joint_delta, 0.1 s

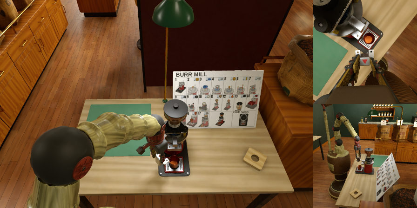R joints 90 -8 32 112 -3 39 22, 26 -440 175, -3 -8 -100, -94 33 0, 33. Torso joints 144. Base. Camera -226 -37 1084, 36 -56 -75, -85 -53 -1

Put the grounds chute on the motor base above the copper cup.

R535512482475521528274489 B500500500
